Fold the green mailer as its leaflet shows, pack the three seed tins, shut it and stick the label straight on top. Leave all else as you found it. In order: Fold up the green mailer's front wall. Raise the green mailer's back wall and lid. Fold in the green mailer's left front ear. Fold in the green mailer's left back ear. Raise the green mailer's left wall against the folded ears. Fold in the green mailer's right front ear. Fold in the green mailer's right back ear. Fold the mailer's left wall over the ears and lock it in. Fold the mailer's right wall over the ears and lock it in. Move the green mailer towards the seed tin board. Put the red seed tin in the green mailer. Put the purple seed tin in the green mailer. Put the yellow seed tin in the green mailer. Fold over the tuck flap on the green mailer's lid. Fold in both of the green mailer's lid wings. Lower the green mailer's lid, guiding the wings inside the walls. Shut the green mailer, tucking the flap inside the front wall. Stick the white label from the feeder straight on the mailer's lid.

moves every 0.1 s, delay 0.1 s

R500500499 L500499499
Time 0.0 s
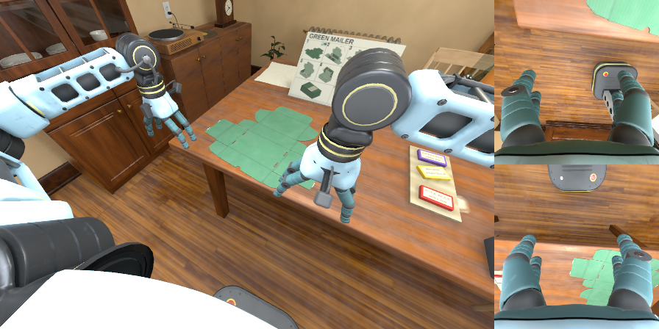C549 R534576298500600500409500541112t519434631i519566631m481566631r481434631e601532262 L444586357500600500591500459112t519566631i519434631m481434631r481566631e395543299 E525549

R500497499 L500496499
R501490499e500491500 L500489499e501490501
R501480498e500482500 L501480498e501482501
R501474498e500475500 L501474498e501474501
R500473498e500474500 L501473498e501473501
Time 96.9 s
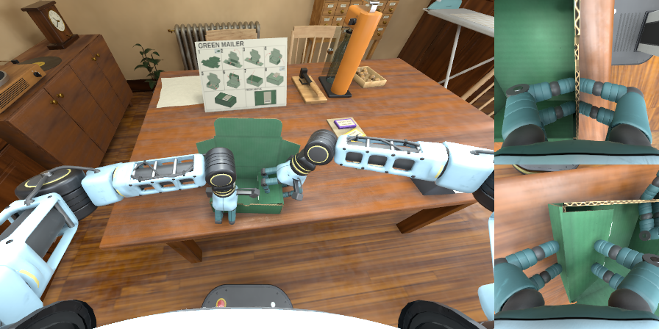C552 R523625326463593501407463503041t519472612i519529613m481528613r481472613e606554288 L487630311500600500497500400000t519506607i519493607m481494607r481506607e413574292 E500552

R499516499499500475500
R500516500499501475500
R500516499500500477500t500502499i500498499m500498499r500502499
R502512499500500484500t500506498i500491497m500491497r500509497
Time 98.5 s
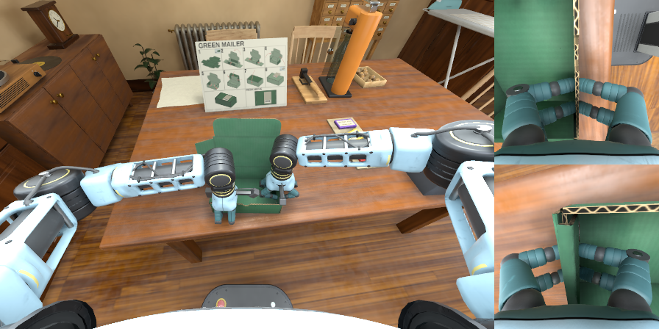C552 R527635326505600500400505503003t519489606i519507604m481508605r481490606e591552299 L487630310500600500497500400000t519506607i519493607m481494607r481506607e413574291 E500552

hold
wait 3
R503503498500500507500t500505497i500494497m500493496r500508494
R502502498500500514500t500499500i500499500m500499500r500499500
R502502498500500520500t500498500i500502500m500502500r500498500
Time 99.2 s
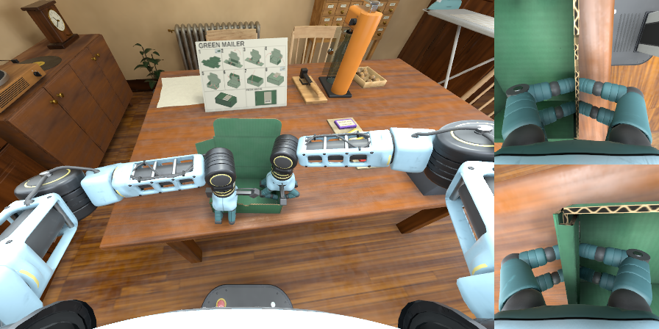C552 R528635326503600500400503503003t519489606i519508605m481509605r481490606e592552298 L487630310500600500497500400000t519506607i519493607m481494607r481506607e413574291 E500552

R502502498500500522500t500497500i500502500m500502500r500497500
R502501499501500523500m500502499
R501500499501500523500e527508478
R501499500501500523500t500501499i500500499
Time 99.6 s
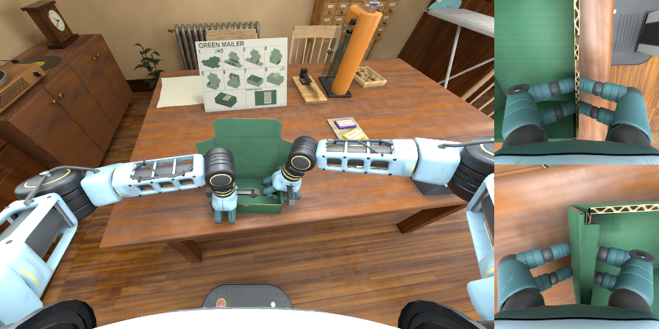C552 R527635326480598500402479503009t519486606i519511606m481512606r481487606e602555292 L487630310500600500497500400000t519506607i519494607m481494607r481506607e413574291 E500552

R501500500501500521500
R501503500501500515500m500499499
R501506500i500498498
R501508500
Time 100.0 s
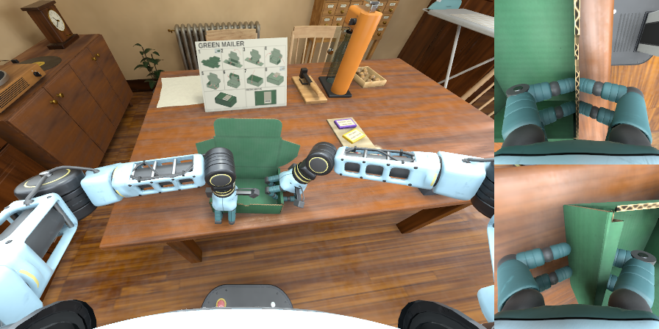C552 R526634326457590501410457503010t519486606i519512606m481513606r481486606e609558285 L487630310500600500497500400000t519506607i519494607m481494607r481506607e413574291 E500552

R500508500m500498499
R500508499
R499508499i500497498m500498499
R499509499
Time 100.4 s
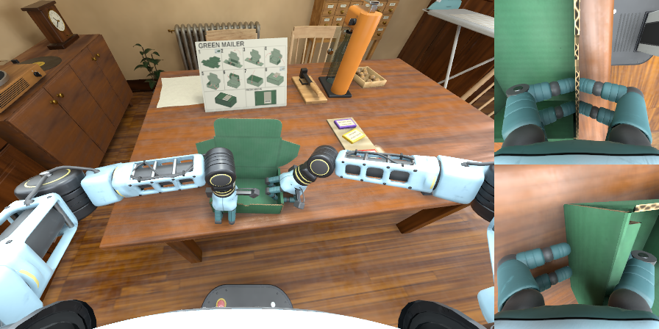C552 R525636326455589502411455502010t519486606i519512605m481513606r481486606e609559285 L487630311500600500497500400000t519506607i519494607m481494607r481506607e413574292 E500552

R499510499
R499510499t500502499m500498499
hold
Rr500501501
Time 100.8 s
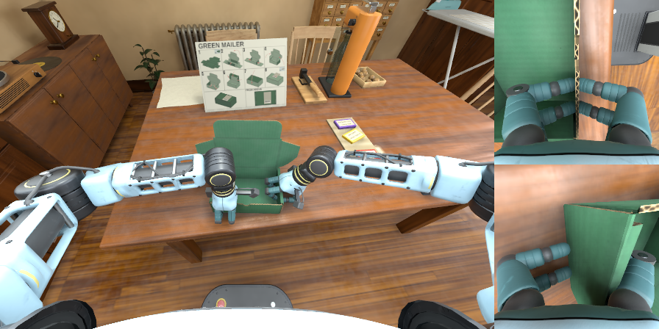C552 R525637327455589502411455502010t519485606i519511604m481512605r481486606e608559286 L487630311500600500497500400000t519506607i519494607m481494607r481506607e413575292 E500552

hold
Rt500503498
R499508499499500500500t500501501i500500502m500499501r500501502
R500505499499500495500t500505498i500493498m500492497r500508497
R501501499499500490500t500510494i500486491m500486490r500515490
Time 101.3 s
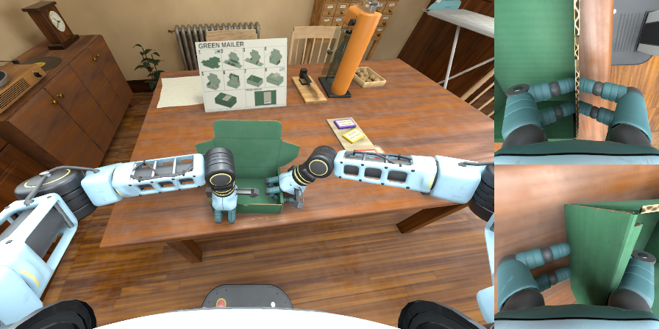C552 R525637327455589502411455502010t519486606i519511605m481512605r481486606e608559286 L487630311500600500497500400000t519506607i519494607m481494607r481506607e413575292 E500552

R502497499499499486500t500511491i500484487m500484486r500517486 L500503499
R502492499499499484500t500511492i500486488m500485487 L500501499
R503488499499499484500m500486488 L500500499
R504486501499499485500m500487489 L500499500t500490494i500516485r500483482
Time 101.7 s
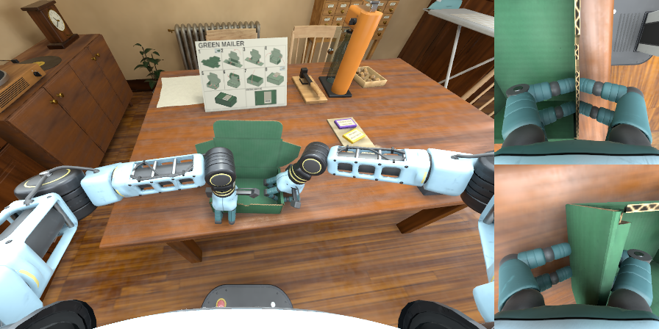C552 R526636326469595501405469502005t519487606i519509605m481509605r481487606e605557289 L487630310500600500497500400000t519506607i519494607m481494607r481506607e413574291 E500552

R503489508499499490500t500509493 L500498507
R503492516 L501499515499499501500
R503495522500499498500e489496508 L502499521
R503496525500499500500e490497507 L502499523500499501500
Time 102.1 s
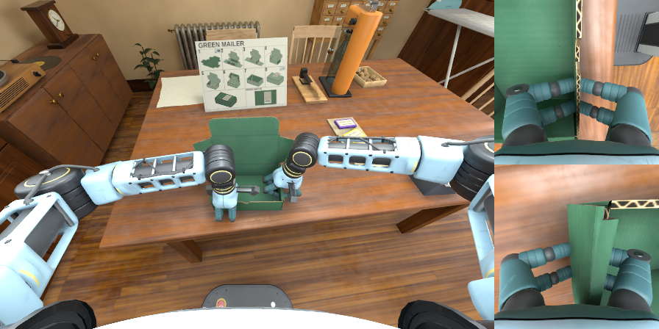C552 R527633328482598500402482501004t519488606i519508605m481508605r481488606e600554293 L487629312501600500497500400000t519506607i519494606m481494608r481506608e413574292 E500552

R503496525 L502499523
R502495523500499501500 L501499522i500516487m500517481r500482480
R502495516 L501499515500499501500
Rm500488491
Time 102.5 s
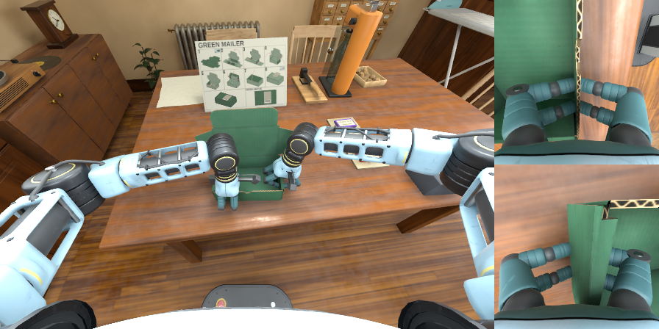C552 R528632337483599500401483500004t519488606i519508605m481508604r481488606e597553295 L488628320501600500498500400000t519506607i519494606m481494608r481506608e416573293 E500552

hold
hold
hold
hold
R500499499
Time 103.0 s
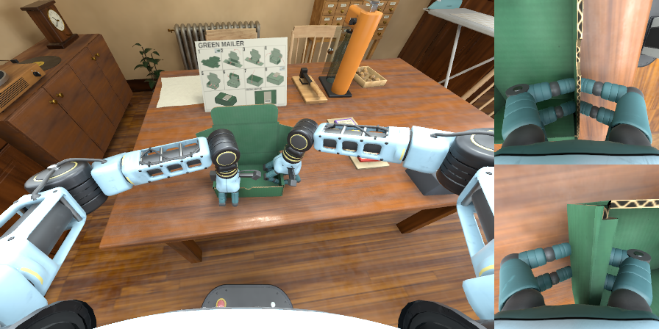C552 R528632339483598501401483500004t519488606i519508605m481508605r481488606e596553295 L488628322501600500499500400000t519506607i519494606m481494608r481506608e417573294 E500552

R501499499
hold
R501499499
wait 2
Li500515488m500517480r500482479 B502497501
B507490504
B515478508
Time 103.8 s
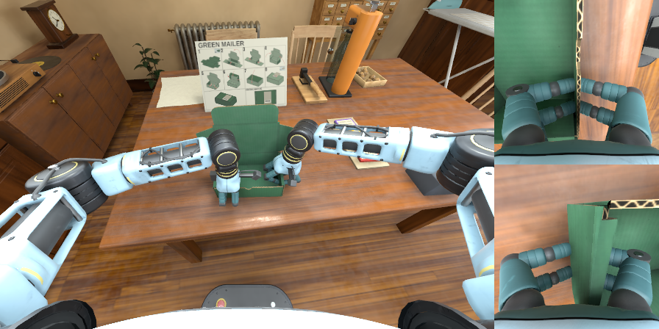C552 R528632339483599501401483500004t519488606i519508605m481508605r481488606e597553295 L489628323501600500499500400000t519506607i519494606m481494608r481506608e417573294 E500552

B523467513
B529458516
B533452518
B536448519
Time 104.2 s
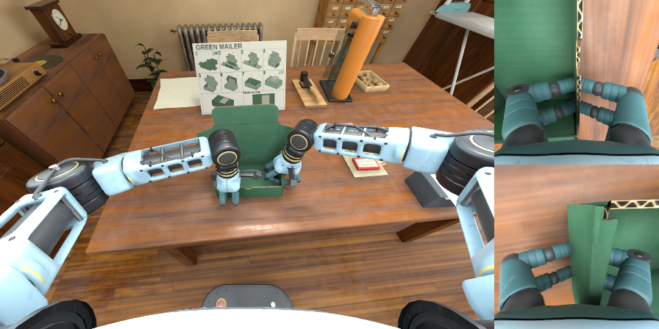C552 R529632339483599501401483500004t519488606i519508605m481508605r481488606e597553296 L489628323501600500499500400000t519506607i519494606m481494608r481506608e418573295 E500552

Ri500487488m500488492r500516485 B537448520
B536450520
B532455518
B526462514
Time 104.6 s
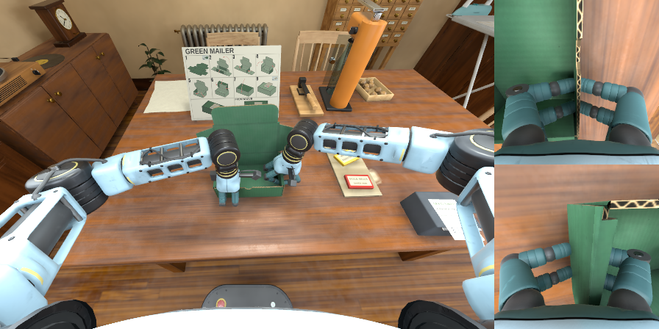C552 R528632339483598501402483500004t519488606i519508605m481508605r481488606e596553295 L488628323501600500499500400000t519506607i519494606m481494608r481506608e417573294 E500552

Lt500491495i500515489m500517479r500482478 B520471510
B512482507
hold
hold
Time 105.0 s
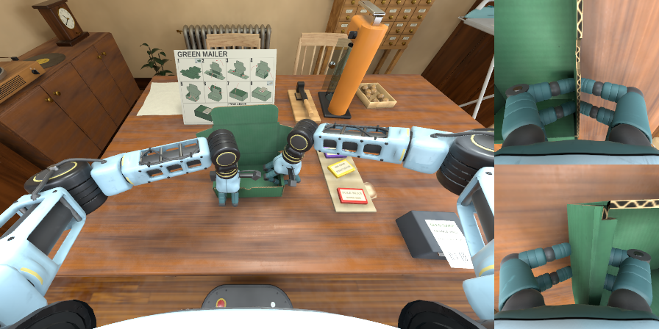C552 R528632338482598501402482500004t519488606i519508605m481508605r481488606e595553294 L488628322501600500499500400000t519506607i519494606m481494608r481506608e416573293 E500552

hold
hold
hold
hold
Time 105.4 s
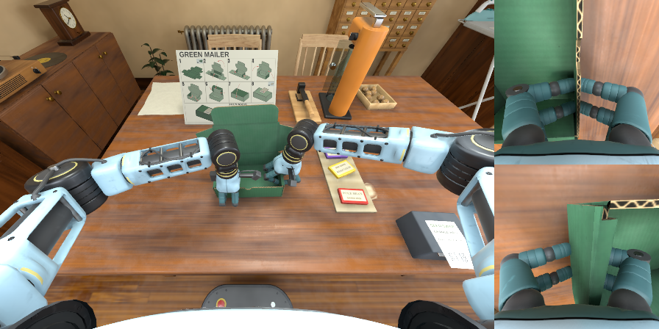C552 R529632339483599501401483500004t519488606i519508605m481508605r481488606e597553295 L489628323501600500499500400000t519506607i519494606m481494608r481506608e418573294 E500552

hold
hold
R500500499500500500500 L499502499500500500500
R500504499t500507495i500490491m500491495r500513489 L500504499t500493497i500511493m500514485r500485484
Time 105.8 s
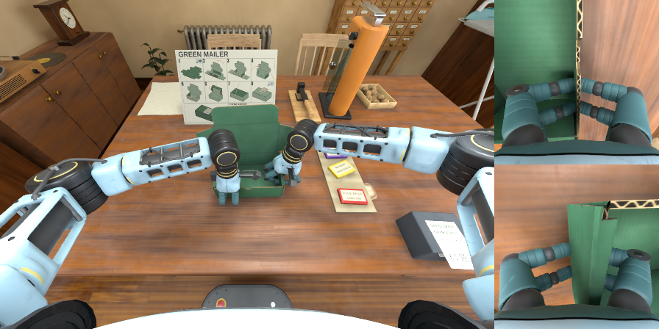C552 R528632339483598501402483500004t519488606i519508605m481508605r481488606e596553295 L489628322501600500499500400000t519506607i519494606m481494608r481506608e417573294 E500552

Rt500502498i500496497m500497498r500505496 Lt500498499i500504498m500506495r500494495
Rt500499500i500501500m500501500r500499500 L499503499t500501500i500499500m500499500r500501500
Rt500497500i500503500m500503500r500497500 Lt500503500i500497500m500497500r500503500
Rt500496500i500505500m500505500r500495500 Lt500505500i500495500m500495500r500505500
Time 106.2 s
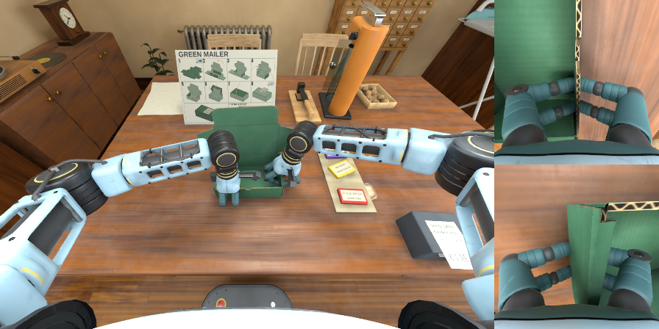C552 R528633339483599501401483500006t519487607i519509606m481509605r481487607e596554295 L489629322502600500499500400000t519507608i519492607m481493608r481507608e417573294 E500552

Rt500490501i500514501m500513501r500489501 Lt500514500i500484501m500484500r500516500
Rt500491502i500513503m500513503r500490502 Lt500515501i500483501m500484500
Rm500509503r500494502 Lt500511501i500490501m500489500r500510500
Ri500504502 Lt500504501i500497501m500496500r500504500
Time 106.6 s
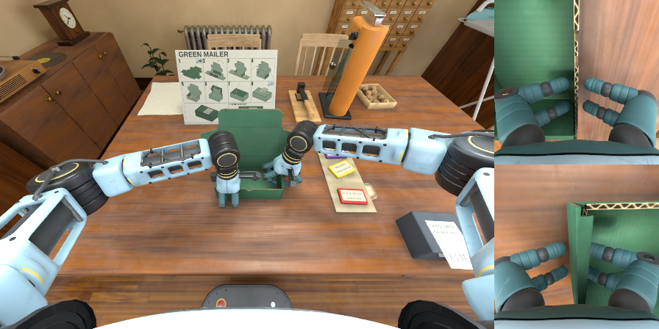C552 R528633339483598501402483500025t519478608i519520607m481519607r481478608e596554295 L488629322501600500499500400023t519519608i519480608m481481609r481519609e417573294 E500552

hold
Rm500501501
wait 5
R499497499 L500498499
R498486499 L500488499
R497472500 L500476499
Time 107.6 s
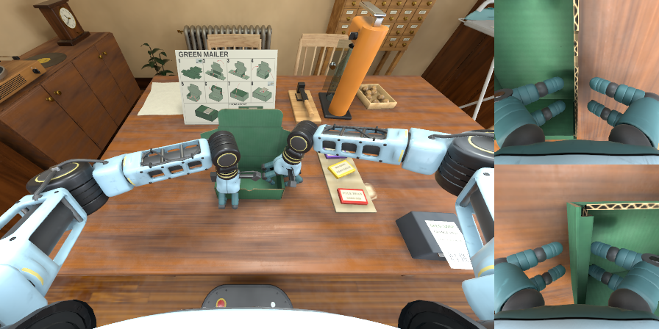C552 R528633339483598501402483500032t519476608i519524609m481524609r481476609e596554295 L488629322501600500499500400030t519523609i519477609m481477609r481523609e417573294 E500552

R497461500 L500467499
R496457500 L499465499
R496457499499499500500 L499464499
R496460500e498483501 L499466499
